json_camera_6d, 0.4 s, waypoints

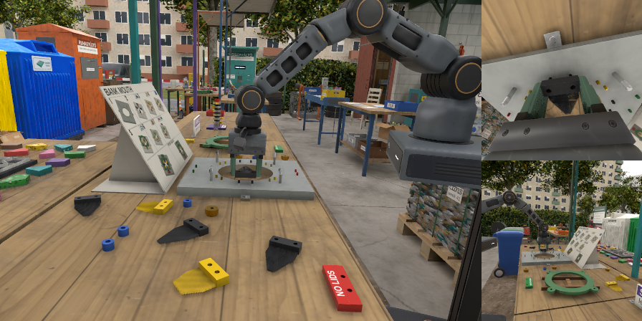R 13 26 842, -4 96 27, -100 -4 0, 55. Base. Camera 302, 3 -96 -26
{"arm": {"position": [0.013, 0.026, 0.842], "rotation": [-0.010, 0.266, -0.964, -0.999, -0.042, -0.001], "gripper": 0.055}, "base": [0.000, 0.000, 0.000]}

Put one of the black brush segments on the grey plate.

{"arm": {"position": [0.014, 0.036, 0.844], "rotation": [-0.010, 0.265, -0.964, -0.999, -0.043, -0.001], "gripper": 0.046}, "base": [0.000, 0.000, 0.000]}
